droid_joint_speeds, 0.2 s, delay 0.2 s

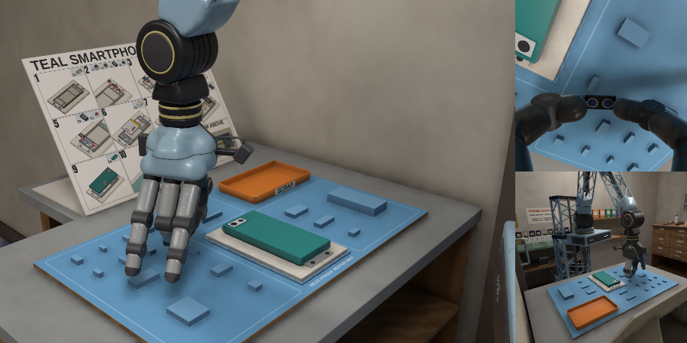R joints 38 35 16 116 -16 31 -105, 593 -244 907, 1 0 -100, -8 100 0, 24, tips 0 -26 158, 30 117 164, 0 22 160, -30 111 168. Torso joints 527. Camera 226 430 1308, 33 -87 -37, -94 -35 0

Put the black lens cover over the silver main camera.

[0.10, -0.01, -0.19, -0.01, 0.23, -0.03, 0.40, 0.94, 0.000, 0.000, 0.000, 0.000, 0.000, 0.000, 0.000, 0.000, 0.000, 0.000, 0.000, 0.000, 0.000]
